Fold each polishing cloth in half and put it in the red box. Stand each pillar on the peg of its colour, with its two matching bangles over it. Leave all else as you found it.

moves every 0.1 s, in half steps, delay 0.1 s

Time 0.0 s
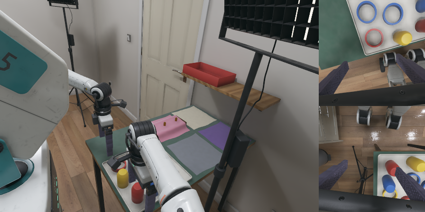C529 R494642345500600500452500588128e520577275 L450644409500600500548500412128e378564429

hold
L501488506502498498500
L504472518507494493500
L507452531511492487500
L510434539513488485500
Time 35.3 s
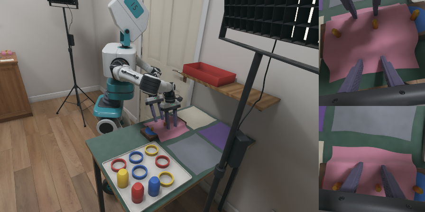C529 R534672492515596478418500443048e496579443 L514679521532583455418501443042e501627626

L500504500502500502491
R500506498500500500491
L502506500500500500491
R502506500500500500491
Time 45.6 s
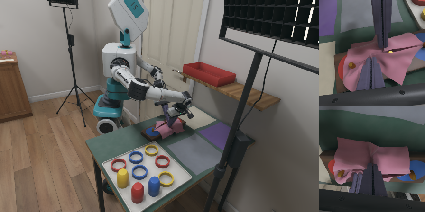C529 R529669494478592533418500443002e483584435 L531671507535579449417500444002e503623616

hold
R498492500
R498488500
R498486500
R496484500502500502500
R496484500
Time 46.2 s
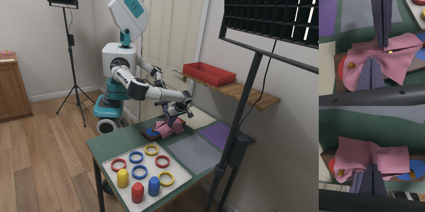C529 R529668494478592533418500443002e483583434 L531671507535578449417500444002e503623616

R496484500
R496482500
R494482497
R494480497
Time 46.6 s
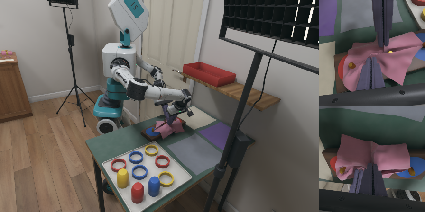C529 R529666494479592533417501444002e482583434 L531671507535578449417500444002e503623616

R496482498502498504500
R496482498
R496478498
R496476498
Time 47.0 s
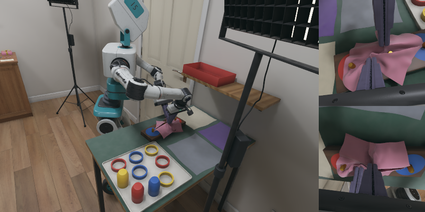C529 R528663495478592533417501444002e481583433 L531671507535578448417500444002e503623616

R500504498
hold
hold
R500496496500500500500
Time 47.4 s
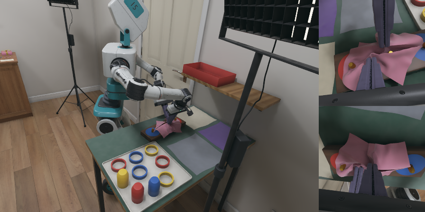C529 R528664495477591534417500444002e481583434 L531671507535578448417500444002e503623616

R500496498
hold
L501526508
hold
R500496496500498502500 L501528508
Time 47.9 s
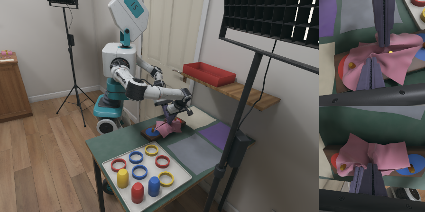C529 R528664495478591534417501444002e481583433 L531671507535578448417500444002e503623616

L501532508
L501536508
hold
L501538508
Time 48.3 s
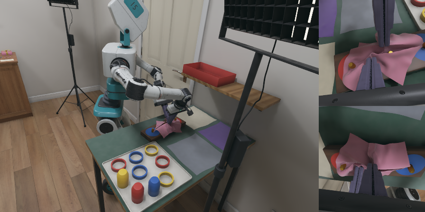C529 R528664495478591534417501444002e481583434 L531671506535577448417500444002e503623616

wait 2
R500492498
R498488498 L501540508
R498486498
R498486500
